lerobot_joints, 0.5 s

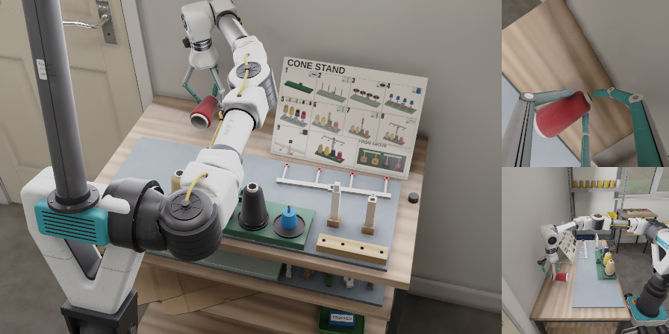R joints 109 7 -99 42 -84 85 -81, 778 7 80, 12 -1 -99, 42 -90 6, 48, tips 0 -32 199, 22 13 199, -29 18 200. Torso joints 198. Base. Camera -555 -522 1103, 70 22 -68, 26 -96 -4
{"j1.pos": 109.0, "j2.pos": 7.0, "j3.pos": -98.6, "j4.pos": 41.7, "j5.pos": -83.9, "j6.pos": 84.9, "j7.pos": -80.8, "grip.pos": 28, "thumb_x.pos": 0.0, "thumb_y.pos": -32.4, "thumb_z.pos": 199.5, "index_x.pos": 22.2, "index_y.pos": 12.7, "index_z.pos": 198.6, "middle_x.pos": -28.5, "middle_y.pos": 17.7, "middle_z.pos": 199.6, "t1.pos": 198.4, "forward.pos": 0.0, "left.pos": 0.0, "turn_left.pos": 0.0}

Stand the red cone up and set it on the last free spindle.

{"j1.pos": 109.8, "j2.pos": 9.9, "j3.pos": -97.4, "j4.pos": 49.4, "j5.pos": -81.1, "j6.pos": 90.2, "j7.pos": -76.3, "grip.pos": 19, "thumb_x.pos": 0.0, "thumb_y.pos": -27.4, "thumb_z.pos": 198.9, "index_x.pos": 22.1, "index_y.pos": 12.6, "index_z.pos": 198.7, "middle_x.pos": -24.1, "middle_y.pos": 11.1, "middle_z.pos": 198.5, "t1.pos": 198.3, "forward.pos": -0.1, "left.pos": 0.2, "turn_left.pos": 0.0}
